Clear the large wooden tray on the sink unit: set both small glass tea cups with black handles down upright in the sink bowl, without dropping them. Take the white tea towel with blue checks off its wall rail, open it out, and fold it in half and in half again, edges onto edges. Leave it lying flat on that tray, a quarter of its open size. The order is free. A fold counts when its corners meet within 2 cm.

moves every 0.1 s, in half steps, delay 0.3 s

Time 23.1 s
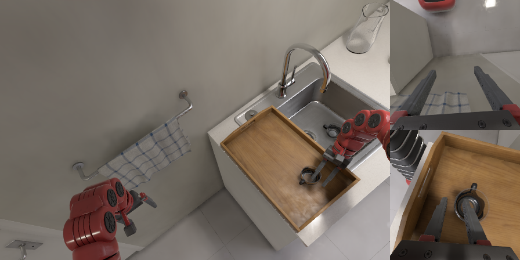C558 R571742321459581459429500571032e603655311 L418693287500600500418500443080e432625239

hold
hold
R500496497500500500496
hold
R500496497500500500496
hold
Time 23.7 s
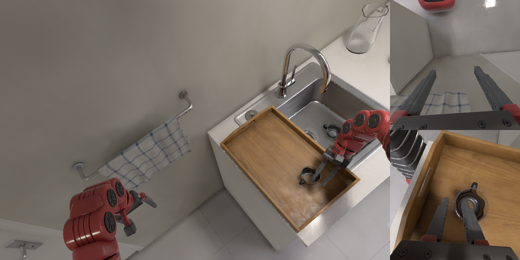C558 R571742321459582459429500571024e603654311 L418693287500600500418500443080e432625239

R500498497501500501496
hold
R500498497500500500496
hold
R499496499500500500497
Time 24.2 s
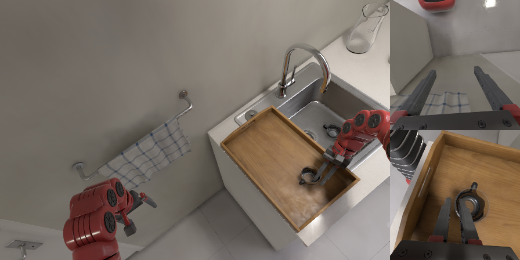C558 R571742321459582459429500571016e603654311 L418693287500600500418500443080e432625239

hold
R500498497500500500497
hold
hold
hold
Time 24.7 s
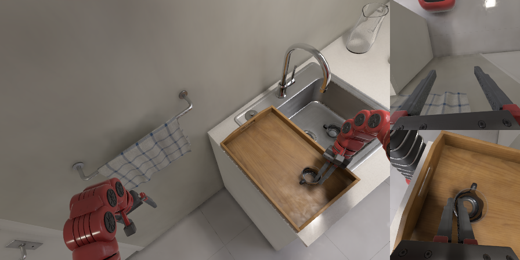C558 R571742321459582459429500571006e603655311 L418693287500600500418500443080e432625239

hold
R501464501500500500506
R504432510500502500500
R507414521500506500500
R510418530500514500500e516458501
R516432547499526501500
R520446562500538503500
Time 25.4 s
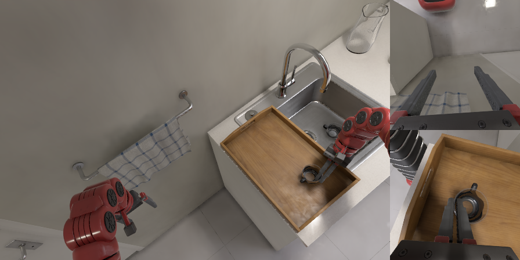C558 R571738322459582459429500571005e603651310 L418693287500600500418500443080e432625240

R525460580501548501500
R527470589501552501500
R530472595500556500500
R532472596500558500500
R533466597501558499500
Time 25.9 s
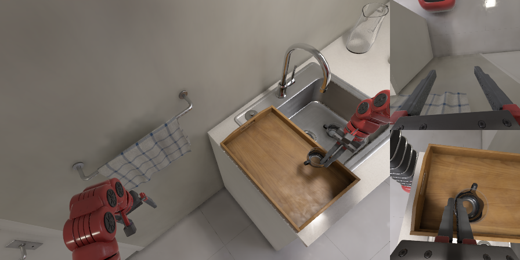C558 R575724334452582468445500584005e609644312 L418693287500600500418500443080e432626239

R535464599501558499500
R536460600501556499500
R535460596501554499500
R524470569501538499500
R513484535
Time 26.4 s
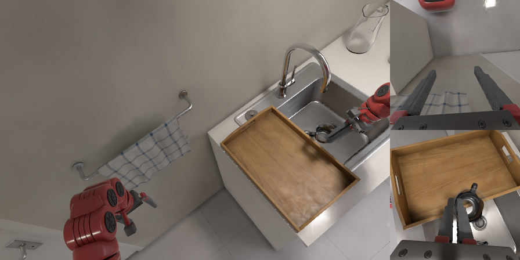C558 R582718355443581491485500599005e614642316 L418693287500600500418500443080e432626239

hold
hold
hold
hold
R499498496 L500502497
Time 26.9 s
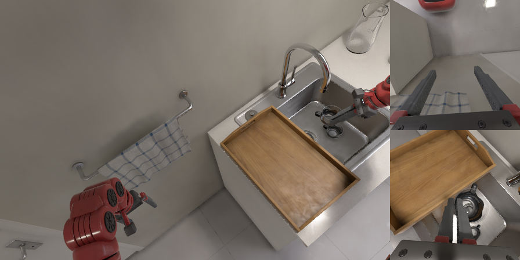C558 R586713369442582505510500600005e614645318 L418693287500600500418500443080e432626239

R499506496 L500510497
R497516494e501516499 L499520496e500518503
R499528496e504526499 L499530496e500530503
R500538494e503540497 L501538496e497542503
R500544494e500550500 L500546497e499550504
